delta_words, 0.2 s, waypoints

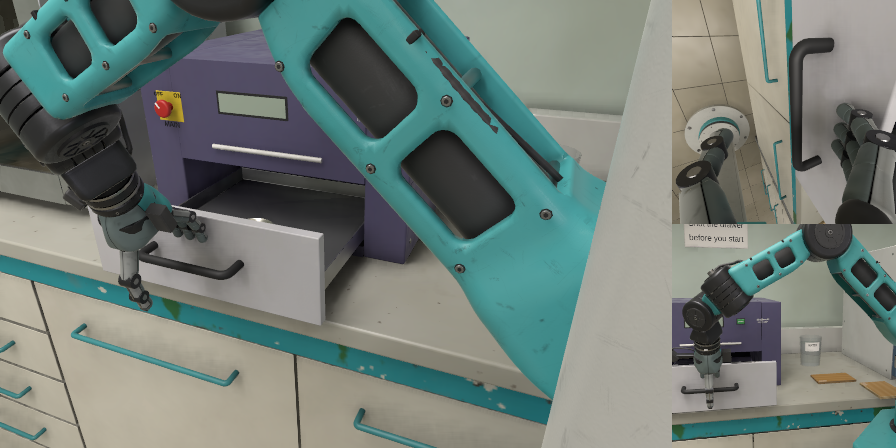R -215 334 559, 16 90 39, 34 -43 84, 93, tips 0 -55 122, 19 53 123, 0 52 123, -19 52 124. Camera 431, 0 45 89, 100 1 0

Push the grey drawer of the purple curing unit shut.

R right 18 away 43 tipaway 0 open 2t500500500i500501500m500502499r500502500
